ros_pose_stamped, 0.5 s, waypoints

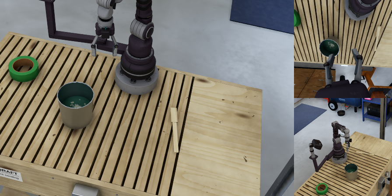R 191 -78 1179, 0 0 -100, -34 94 0, 52. Camera 1053 175 1956, -67 -8 -73, -22 97 10
pose: {position: {x: 0.1913, y: -0.0779, z: 1.1788}, orientation: {x: 0.173, y: -0.985, z: 0.000, w: 0.001}}
gripper: {position: 0.0516}

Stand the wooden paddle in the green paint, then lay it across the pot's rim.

pose: {position: {x: 0.2288, y: -0.0066, z: 1.1122}, orientation: {x: 0.580, y: -0.815, z: -0.003, w: 0.000}}
gripper: {position: 0.0464}
